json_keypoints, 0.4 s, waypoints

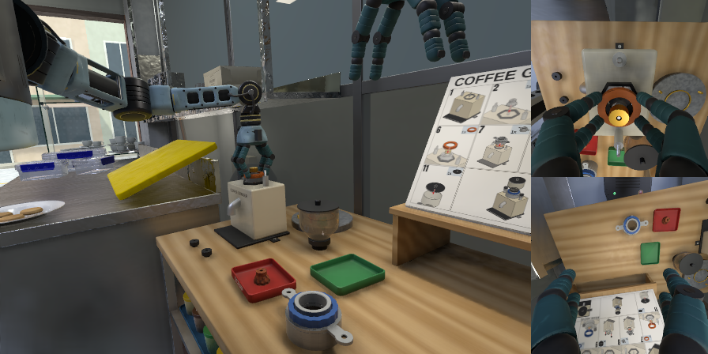R 565 -78 389, 0 0 -100, 0 100 0, 112, tips 19 -66 131, 19 66 131, -19 66 131, -19 -66 131. L 530 433 183, 0 0 -100, 99 16 0, 43, tips 19 29 131, 19 -30 131, -19 -29 131, -19 29 131. Base. Camera 256 -387 324, 35 92 -18, 93 -36 -6
{"right": {"points": [564.8, -77.6, 509.0, 564.5, -143.7, 389.1, 564.5, -12.0, 388.8], "thumb": [18.6, -65.8, 131.2], "index": [18.6, 65.7, 131.2], "middle": [-18.6, 65.7, 131.2], "ring": [-18.6, -65.7, 131.2]}, "left": {"points": [529.5, 433.0, 302.8, 560.6, 438.4, 182.8, 498.5, 428.1, 182.8], "thumb": [18.8, 29.2, 130.6], "index": [18.6, -29.9, 130.9], "middle": [-18.6, -29.3, 130.8], "ring": [-18.6, 28.8, 130.9]}, "base": [0.0, 0.0, 0.000]}

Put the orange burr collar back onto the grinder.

{"right": {"points": [564.6, -77.8, 509.1, 564.3, -143.8, 389.2, 564.3, -12.1, 389.0]}, "left": {"points": [529.2, 432.6, 302.2, 563.8, 438.6, 182.2, 494.8, 427.2, 182.1], "thumb": [18.9, 34.1, 130.6], "index": [18.6, -34.4, 131.0], "middle": [-18.6, -34.0, 131.0], "ring": [-18.6, 33.7, 131.0]}, "base": [-0.1, 0.0, 0.000]}
